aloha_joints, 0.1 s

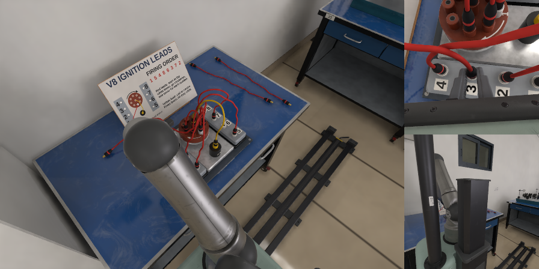R joints -12 30 -20 122 -54 30 121, 493 -160 914, 13 -56 -82, -98 -22 0, 15. Torso joints 526. Base. Camera 25 131 1768, 41 -39 -82, -70 -72 0
[-0.205, 0.526, -0.341, 2.125, -0.944, 0.516, 2.116, 0.14, 0.526, 0.000, 0.000, 0.000]

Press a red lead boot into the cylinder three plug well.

[-0.206, 0.527, -0.341, 2.124, -0.945, 0.515, 2.116, 0.00, 0.526, 0.000, 0.000, 0.000]
